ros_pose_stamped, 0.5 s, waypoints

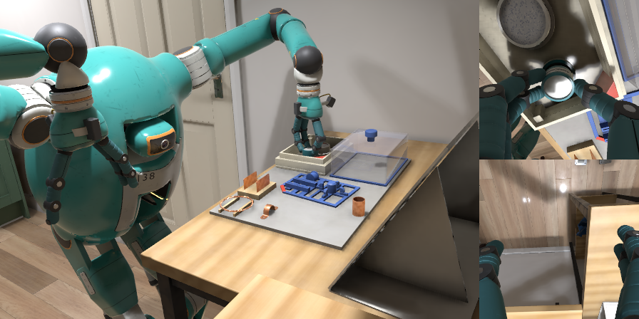R 311 -295 161, 0 0 -100, 0 100 0, 126, tips 0 -75 146, 12 74 147, -12 74 147. L 404 310 55, 0 0 -100, 87 -50 0, 30, tips 0 24 145, 12 -22 147, -12 -23 146. Base. Camera 878 -652 437, -56 75 -35, 82 57 -8
right_pose: {position: {x: 0.3111, y: -0.2948, z: 0.1611}, orientation: {x: 0.000, y: 1.000, z: 0.000, w: 0.001}}
right_gripper: {position: 0.1261}
right_thumb: {thumb_x: 0.0000, thumb_y: -0.0749, thumb_z: 0.1456}
right_index: {index_x: 0.0115, index_y: 0.0736, index_z: 0.1467}
right_middle: {middle_x: -0.0115, middle_y: 0.0736, middle_z: 0.1467}
left_pose: {position: {x: 0.4036, y: 0.3105, z: 0.0554}, orientation: {x: -0.866, y: -0.500, z: 0.000, w: 0.001}}
left_gripper: {position: 0.0295}
left_thumb: {thumb_x: 0.0000, thumb_y: 0.0238, thumb_z: 0.1452}
left_index: {index_x: 0.0115, index_y: -0.0225, index_z: 0.1466}
left_middle: {middle_x: -0.0115, middle_y: -0.0232, middle_z: 0.1465}
base: {forward: 0.0000, left: 0.0000, turn_left: 0.000}

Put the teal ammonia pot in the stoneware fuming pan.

left_pose: {position: {x: 0.4036, y: 0.3104, z: 0.0426}, orientation: {x: -0.866, y: -0.500, z: 0.000, w: 0.000}}
left_gripper: {position: 0.0149}
left_thumb: {thumb_x: 0.0000, thumb_y: 0.0084, thumb_z: 0.1399}
left_index: {index_x: 0.0115, index_y: -0.0087, index_z: 0.1426}
left_middle: {middle_x: -0.0115, middle_y: -0.0114, middle_z: 0.1433}
